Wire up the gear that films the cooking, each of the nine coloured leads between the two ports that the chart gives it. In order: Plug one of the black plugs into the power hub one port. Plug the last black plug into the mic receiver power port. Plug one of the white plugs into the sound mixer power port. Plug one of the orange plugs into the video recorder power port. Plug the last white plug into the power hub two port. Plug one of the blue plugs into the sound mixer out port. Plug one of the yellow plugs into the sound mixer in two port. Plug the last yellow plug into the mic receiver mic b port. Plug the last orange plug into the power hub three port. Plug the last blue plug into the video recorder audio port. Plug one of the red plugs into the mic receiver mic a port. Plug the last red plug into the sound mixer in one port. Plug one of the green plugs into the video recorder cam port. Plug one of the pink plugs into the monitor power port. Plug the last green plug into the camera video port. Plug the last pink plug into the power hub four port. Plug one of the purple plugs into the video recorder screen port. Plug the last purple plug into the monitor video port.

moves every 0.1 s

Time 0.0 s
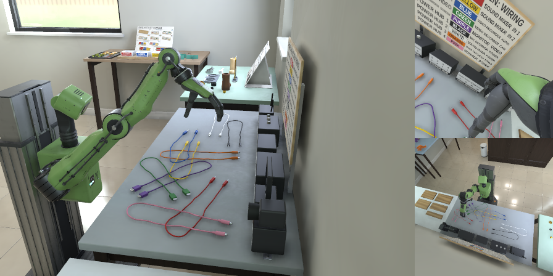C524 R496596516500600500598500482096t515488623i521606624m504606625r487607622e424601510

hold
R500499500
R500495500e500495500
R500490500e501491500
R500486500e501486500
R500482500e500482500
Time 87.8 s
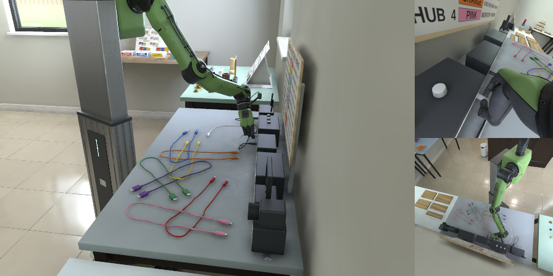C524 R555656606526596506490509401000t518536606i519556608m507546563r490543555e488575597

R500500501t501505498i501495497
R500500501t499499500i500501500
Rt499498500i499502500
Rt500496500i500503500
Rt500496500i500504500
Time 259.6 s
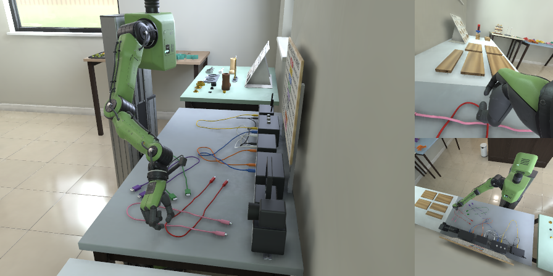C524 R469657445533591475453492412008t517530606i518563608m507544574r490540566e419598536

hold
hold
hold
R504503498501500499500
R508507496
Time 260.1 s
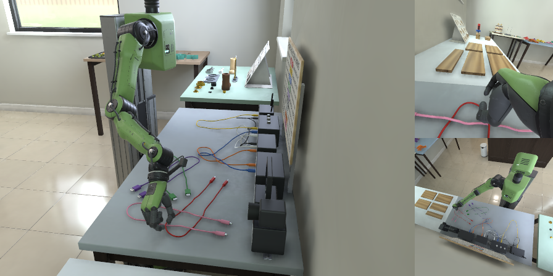C524 R470658444533591476453494412008t517530606i518563608m507544574r490540566e421598535

R511511495502499499500
R511513496503499499500
R509514496503499499500
R505513498502499499500
R502509499
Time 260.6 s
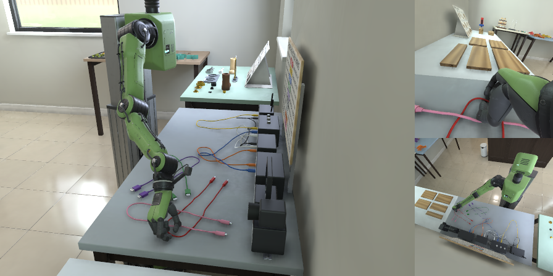C524 R474665442535591480455498411008t517530606i518563608m507544574r490540566e432597534

R500505500
R500502501500500500500
hold
R499502500t500503500i500496500
Rt500504501i500495500
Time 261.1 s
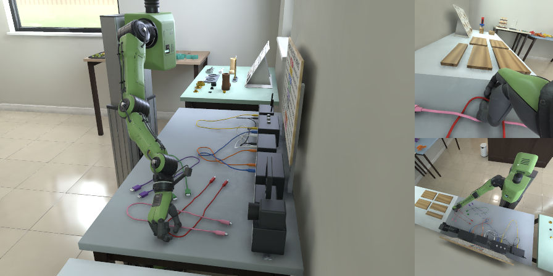C524 R475666443536591480455498411006t518531606i518561608m507544574r490540566e433596534

hold
Ri501495500
Rt500503500i501495500
Ri501495500
Rt499503500i500495500
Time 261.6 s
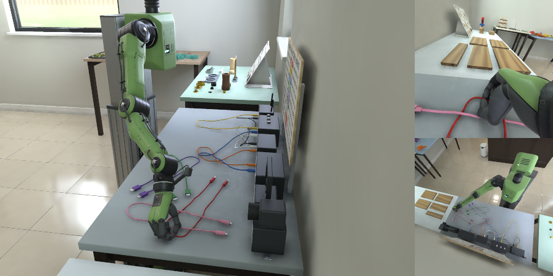C524 R475666442536591480455499411000t518536606i519554608m507544574r490540566e433596534

Ri500495499
Rt499503500i500495499
Ri501495499
Rt500504500
Rt499502500i500499499
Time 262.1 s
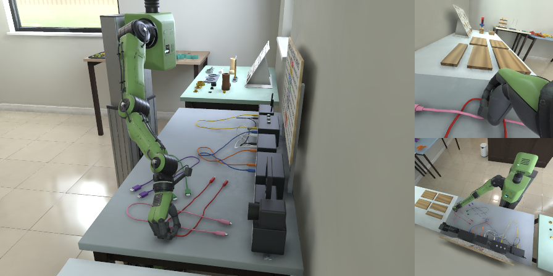C524 R475665442536591480455498411000t518537607i519551609m507544574r490540566e433596534

Rt500508496i501493495m500500499r500500499
Rt501515491i503486489m500500497r500500497
Rt502520487i504481485
Rm500500497r500500497
Rm500500497r500500497
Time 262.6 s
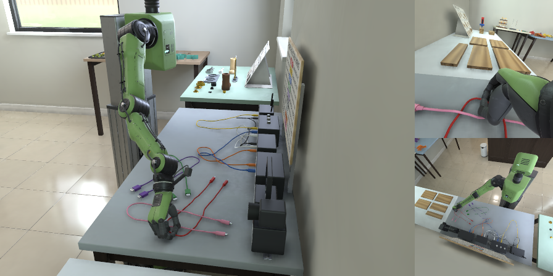C524 R475666442536591480455498411000t518538606i520550608m507544571r490540563e433597534

Rt502520487m500500497r500500497
Rm500500497r500500497
R499501500m500500497r500500497
R499498501501501502500m500500497
R499494501502502504500m500500497r500501497
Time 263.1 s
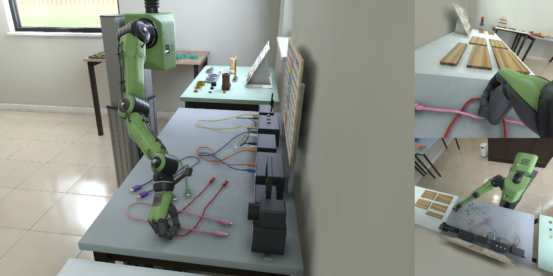C524 R474665443534592481454499411000t518538606i520550608m507544566r490540558e433597534

R500488501503503505500t502519488i504483487m500500497
R502482502505504507500t501515491i503487490m500500497
R503475503507504509500t500510494i502490493m500501498r500501498
R503469504509505511500t501511494r500501499
R502461504512506511500r500502499
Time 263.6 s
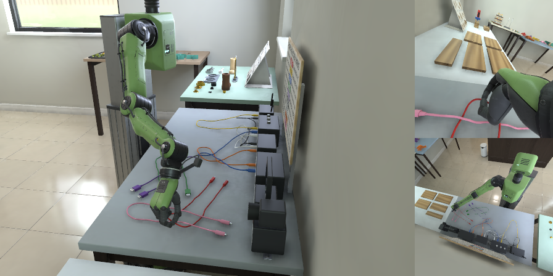C524 R475654444519598491448502415000t518538607i519550608m507545562r490542555e436593532

R502453505514506511500t501513492i503487491
R503445506513504510500t501515491i503486489
R504440507510501508500t502517489i504484487
R504438507506498506500t502519488i504483486
R503438507502495505500t502521486i504481484
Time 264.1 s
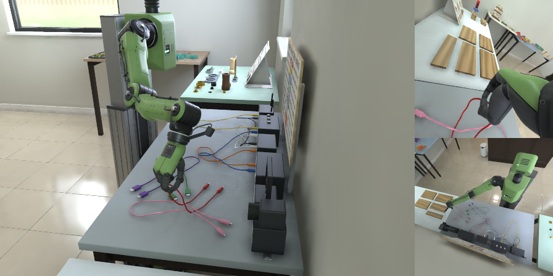C524 R476624448505600506445508417000t518538607i519550608m507545562r490543555e442583525

R504438507498493503500
R505438507495492502500
R505438507494491501500i504481484
R505439507493491501500
R504439506491491500500
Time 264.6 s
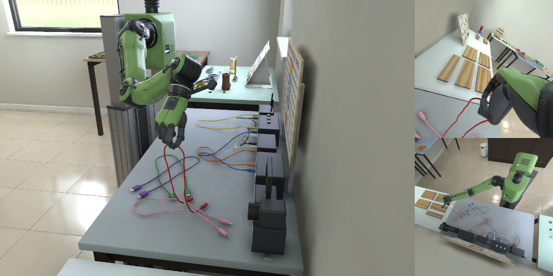C524 R478592451501600496458497409000t518538607i519550608m507545562r490543555e439578522

R505439506490490499500
R505440506489490498500
R505443506489491498500t502519487i504482485
R504447506490492498500t501515491i503486489
R504451505491492498500t500510494i502490493m500500499
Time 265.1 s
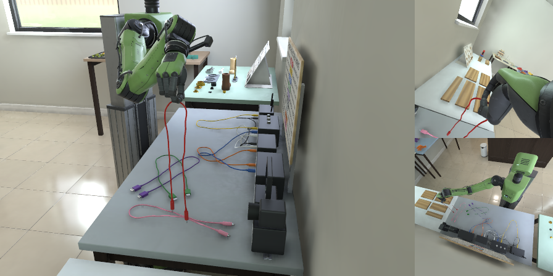C524 R481563454507597478473480406000t518538607i519550608m507545562r490543555e438571518

R504457505491493498500
R504463504491494498500
R503469503493495498500m500500501
R502474503494495499500
R502479502495496499500
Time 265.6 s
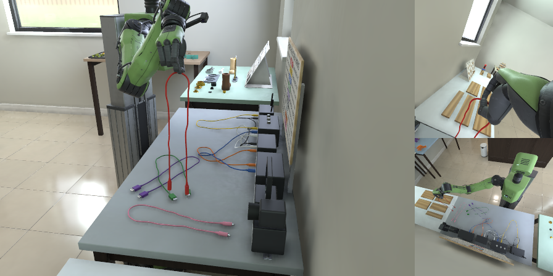C524 R482545455512593466482468407000t518538607i519550609m507545562r490543555e439566516

R502485502496497499500
R501491501
hold
hold
hold
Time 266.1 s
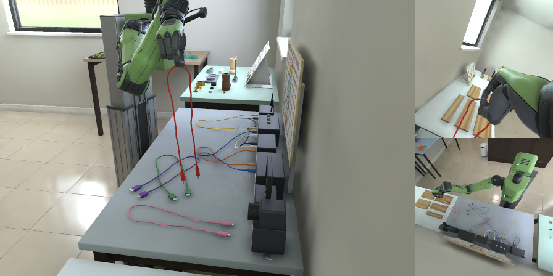C524 R483542455514592464483466408000t518538607i519550609m507545563r490543555e439564516

hold
hold
R501501501
hold
hold
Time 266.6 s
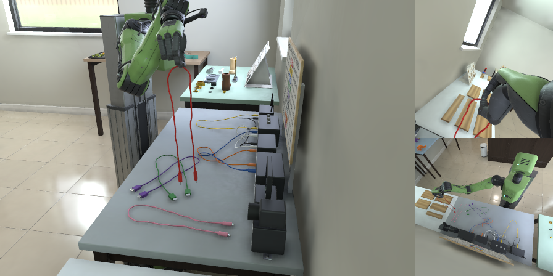C524 R483543455514592464483466407000t518538607i519550609m507545563r490543555e439565516

hold
hold
hold
hold
hold
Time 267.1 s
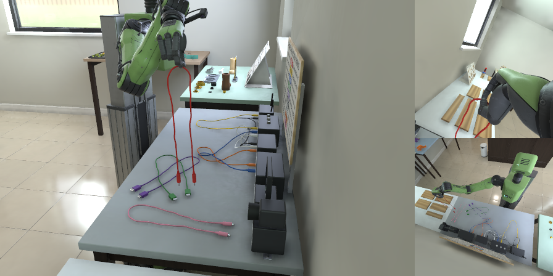C524 R483543455514592464483466407000t518538607i519550609m507545563r490543555e439565516

hold
hold
hold
hold
hold
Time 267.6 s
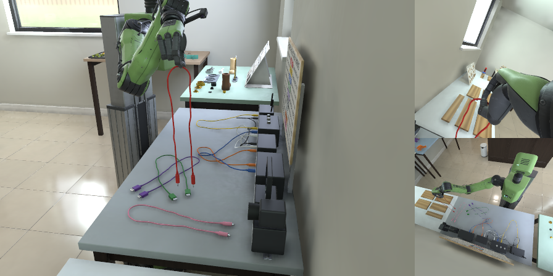C524 R483543455514592464483466407000t518538607i519550609m507545563r490543555e439565516

hold
hold
hold
hold
hold
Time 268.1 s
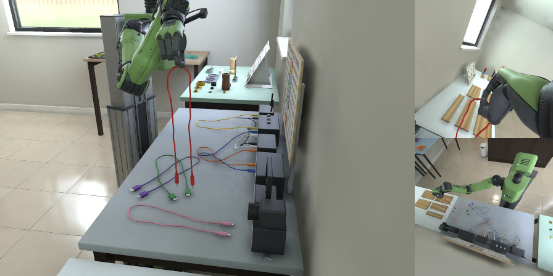C524 R483543455514592464483466407000t518538607i519550609m507545563r490543555e439565516

hold
hold
hold
hold
hold
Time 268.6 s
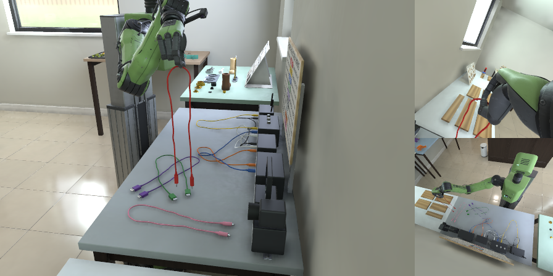C524 R483543455514592464483466407000t518538607i519550609m507545563r490543555e439565516

hold
hold
hold
hold
hold
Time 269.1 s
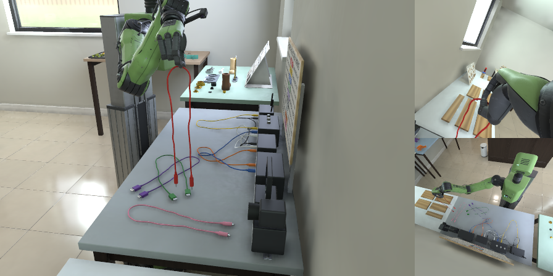C524 R483543455514592464483466407000t518538607i519550609m507545563r490543555e439565516

hold
hold
hold
B499500501
B494500505
B485500512
